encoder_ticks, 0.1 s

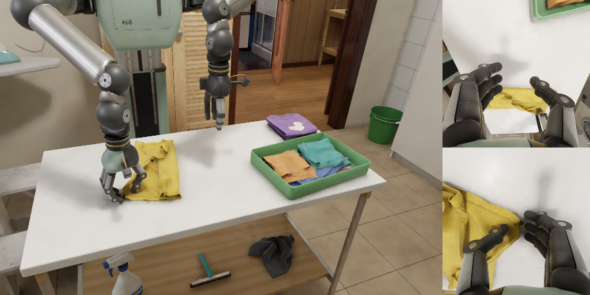R joints 94 14 -125 65 -60 17 -136, 635 -154 818, 0 0 -100, 18 -98 0, 26, tips 0 -22 144, 23 22 146, 0 22 146, -23 21 146. L joints 109 28 -116 101 -70 14 -28, 533 145 946, 0 -1 -100, 99 -16 0, 48, tips 0 34 145, 23 -33 147, 0 -33 147, -23 -32 147. Torso joints 733. Base. Camera 1362 -164 1374, -80 32 -51, 35 94 3
3117,2211,625,2790,1370,2243,501,26,0,-22,144,23,22,146,0,22,146,-23,21,146,3290,2368,730,3194,1247,2202,1728,48,0,34,145,23,-33,147,0,-33,147,-23,-32,147,733,0,0,2048

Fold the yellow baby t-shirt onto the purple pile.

3116,2207,625,2787,1369,2243,502,9,0,-11,140,23,15,145,0,15,145,-23,14,145,3290,2368,730,3194,1247,2202,1728,49,0,34,145,23,-33,147,0,-33,147,-23,-32,147,733,0,0,2048
